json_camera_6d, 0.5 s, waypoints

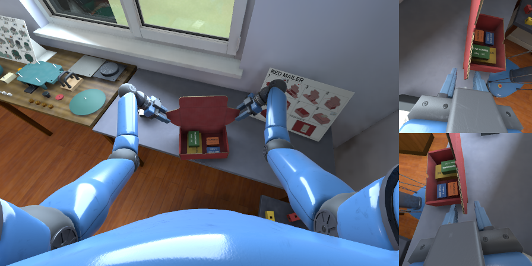R 196 -94 866, -64 45 62, -9 -85 53, 41. L -164 -82 859, 64 41 65, -1 85 -53, 40. Base. Head -2 59. Camera 867, 0 -51 -86
{"right": {"position": [0.196, -0.094, 0.866], "rotation": [-0.763, -0.279, -0.583, -0.092, -0.846, 0.526], "gripper": 0.041}, "left": {"position": [-0.164, -0.082, 0.859], "rotation": [0.766, -0.332, -0.550, -0.011, 0.849, -0.528], "gripper": 0.040}, "base": [0.000, 0.000, 0.000], "head": [-0.040, 1.035]}

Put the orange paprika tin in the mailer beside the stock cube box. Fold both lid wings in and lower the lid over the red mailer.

{"right": {"position": [0.190, -0.085, 0.867], "rotation": [-0.764, -0.366, -0.531, 0.040, -0.849, 0.527], "gripper": 0.001}, "left": {"position": [-0.158, -0.072, 0.860], "rotation": [0.759, -0.420, -0.497, 0.124, 0.843, -0.524], "gripper": 0.000}, "base": [0.000, 0.000, 0.000], "head": [-0.040, 1.035]}
